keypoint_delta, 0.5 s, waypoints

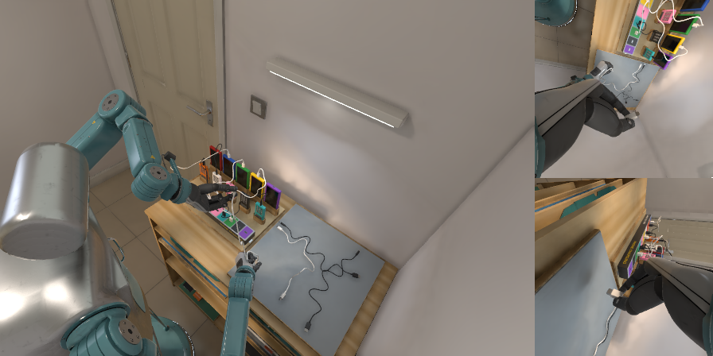R 48 968 508, 62 64 45, -61 4 79, 2, tips 15 36 124, 15 60 125, 7 45 63. L -43 591 515, 93 0 36, -2 -100 7, 0, tips 16 -36 124, 16 -57 125, 6 -45 63. Base. Camera 1843, 6 71 70, 100 -9 0

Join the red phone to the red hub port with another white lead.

R522441493499468542501467532t503523490i505476490m500500500 L500500500t504476490i504523490m500500500 B500500500
